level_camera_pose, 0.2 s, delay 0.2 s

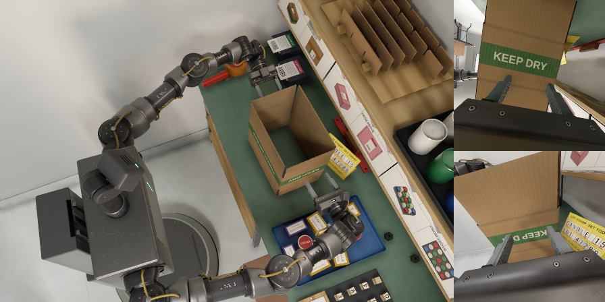R 296 1330 465, -37 24 90, 92 0 38, 70. L 148 1331 823, 37 25 -89, 92 -1 38, 70. Base. Camera 1535, -2 91 40, 100 3 0
R574832366463524590592500538070 L537833456537525411592499538070 B500500500

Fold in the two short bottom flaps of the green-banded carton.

R576827367467525591594497534110 L533827453537525411592502539108
